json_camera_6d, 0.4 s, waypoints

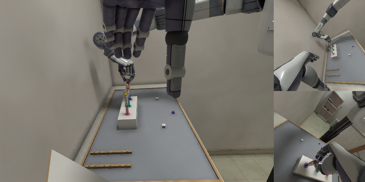R -50 -63 719, 7 92 38, 98 1 -19, 11, tips 15 33 124, 24 60 125, 6 59 126, -10 40 66, -21 39 59. L 18 -37 199, -4 80 59, 41 56 -72, 96, tips 15 12 123, 21 -106 124, 4 -106 125, -13 -107 122, -28 -104 102. Base. Camera 408, -7 -92 -39
{"right": {"position": [-0.050, -0.063, 0.719], "rotation": [0.178, -0.384, 0.906, 0.982, 0.006, -0.191], "gripper": 0.011, "thumb": [0.015, 0.033, 0.124], "index": [0.024, 0.060, 0.125], "middle": [0.006, 0.059, 0.126], "ring": [-0.010, 0.040, 0.066], "little": [-0.021, 0.039, 0.059]}, "left": {"position": [0.018, -0.037, 0.199], "rotation": [0.912, -0.211, 0.351, 0.407, 0.558, -0.723], "gripper": 0.096, "thumb": [0.015, 0.012, 0.123], "index": [0.021, -0.106, 0.124], "middle": [0.004, -0.106, 0.125], "ring": [-0.013, -0.107, 0.122], "little": [-0.028, -0.104, 0.102]}, "base": [0.000, 0.000, 0.000]}

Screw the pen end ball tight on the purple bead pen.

{"right": {"position": [-0.050, -0.064, 0.720], "rotation": [0.180, -0.392, 0.902, 0.981, 0.009, -0.192], "gripper": 0.000, "thumb": [0.015, 0.036, 0.124], "index": [0.024, 0.054, 0.125], "middle": [0.006, 0.055, 0.125], "ring": [-0.010, 0.040, 0.066], "little": [-0.021, 0.039, 0.059]}, "left": {"position": [0.018, -0.038, 0.199], "rotation": [0.912, -0.211, 0.351, 0.407, 0.558, -0.723], "gripper": 0.096, "thumb": [0.015, 0.012, 0.123], "index": [0.021, -0.106, 0.124], "middle": [0.004, -0.106, 0.125], "ring": [-0.013, -0.107, 0.122], "little": [-0.028, -0.104, 0.102]}, "base": [0.000, 0.001, 0.000]}
